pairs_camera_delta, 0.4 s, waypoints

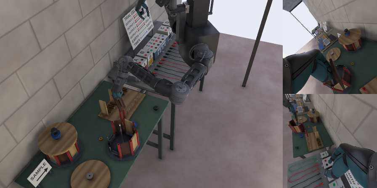R 31 -574 1887, 49 72 49, -85 51 11, 13, tips 15 27 125, 15 66 126, 6 43 74, -10 40 66. L -138 17 1545, 9 71 70, 51 -63 58, 1, tips 15 -35 125, 16 -58 126, 6 -44 68, -10 -41 60. Base. Camera 1434, -6 -70 -71

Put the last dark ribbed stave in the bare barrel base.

R: position x=+0 y=+0 z=+0 thumb thumb_x=+0 thumb_y=+0 thumb_z=+0 index index_x=+0 index_y=+0 index_z=+0 middle middle_x=+0 middle_y=+0 middle_z=-1 ring ring_x=+0 ring_y=+0 ring_z=+0 | L: position x=-31 y=+55 z=-48 rotation rx=+0.2 ry=-22.2 rz=-13.9 grip=-1 thumb thumb_x=+1 thumb_y=-6 thumb_z=-2 index index_x=+1 index_y=+6 index_z=-2 middle middle_x=+0 middle_y=+0 middle_z=+0 ring ring_x=+0 ring_y=+0 ring_z=+0
